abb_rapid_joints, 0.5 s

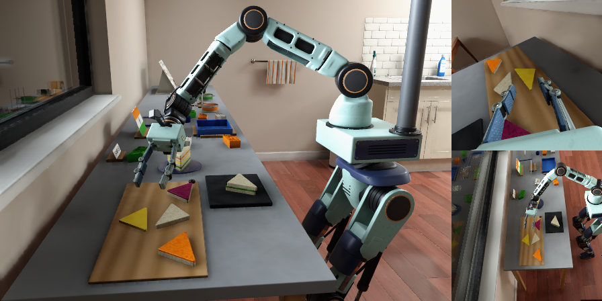R joints 20 58 22 88 -117 -42 -129, 663 177 917, 30 78 -55, 93 -36 0, 58. Torso joints 379. Base. Camera 617 1177 1270, -15 -95 -27, -99 15 0
MoveAbsJ [19.6,57.6,22.3,88.1,-117.5,-41.6,-129.1], vmax, fine, tool0;
g_MoveTo 58.4;
Set_torso [379.1];
Set_base [0.0,0.0,0.0];

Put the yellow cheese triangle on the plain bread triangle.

MoveAbsJ [15.9,63.7,23.1,83.2,-116.0,-38.4,-130.7], vmax, fine, tool0;
g_MoveTo 37.2;
